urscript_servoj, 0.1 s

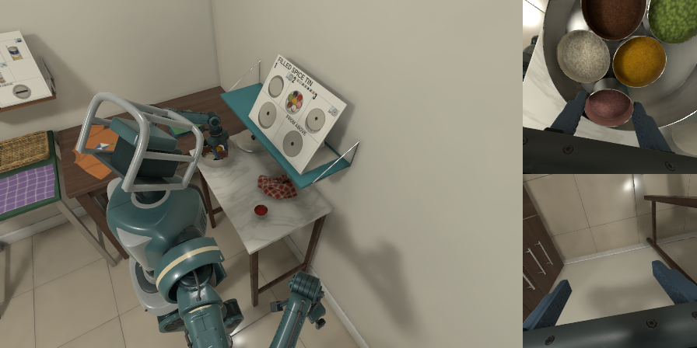R joints 89 102 -87 135 86 -83 33, 302 -388 204, 17 0 -99, 0 100 0, 110. L joints 71 80 -91 87 95 -66 -64, 413 484 65, 5 -13 -99, 93 36 0, 60. Torso joints 426. Base. Camera 46 -544 1084, 34 58 -74, 86 -51 1
servoj([1.5565, 1.7792, -1.5257, 2.3594, 1.5054, -1.4461, 0.5809]) # right
rq_move(0) # right
servoj([1.2365, 1.3895, -1.5956, 1.5209, 1.6598, -1.1474, -1.1142]) # left
rq_move(116) # left
set_torso([0.426])
set_base([0.000, 0.000, 0.0000])

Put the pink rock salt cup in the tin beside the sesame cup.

servoj([1.5604, 1.7797, -1.5200, 2.3589, 1.5120, -1.4533, 0.5796]) # right
servoj([1.2685, 1.3737, -1.6747, 1.5031, 1.6716, -1.0990, -1.1214]) # left
rq_move(125) # left
set_torso([0.424])
